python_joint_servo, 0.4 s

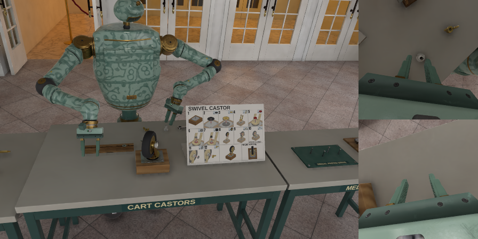R joints 60 42 -71 94 67 -89 -92, 558 -253 110, 45 -10 -89, -17 -98 2, 52. L joints 37 68 -78 135 60 -64 -156, 275 197 58, 17 -34 -92, -90 -43 -1, 32. Torso joints 422. Base. Camera 1624 -204 902, -82 28 -50, 29 95 6
right.servo_j([1.049, 0.736, -1.242, 1.648, 1.171, -1.553, -1.598])
right.gripper.move(0.052)
left.servo_j([0.641, 1.187, -1.355, 2.363, 1.044, -1.115, -2.715])
left.gripper.move(0.032)
torso.move(0.422)
base.move(0.000, 0.000, 0.000)

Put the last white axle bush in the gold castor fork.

left.servo_j([0.591, 1.105, -1.380, 2.295, 0.947, -1.105, -2.688])
